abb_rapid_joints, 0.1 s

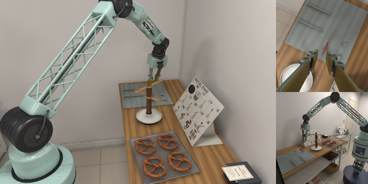R joints 46 49 80 18 46 105, 740 -631 189, 24 8 -97, 29 -96 -1, 30. Torso joints 155. Base. Camera -647 -336 862, 88 -11 -47, -14 -99 -2
MoveAbsJ [46.3,48.8,80.2,18.3,46.4,104.7], vmax, fine, tool0;
g_MoveTo 30.2;
Set_torso [154.8];
Set_base [0.0,0.0,0.0];

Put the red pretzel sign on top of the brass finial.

MoveAbsJ [45.9,49.3,83.0,20.1,39.9,111.5], vmax, fine, tool0;
Set_base [0.1,0.0,0.0];
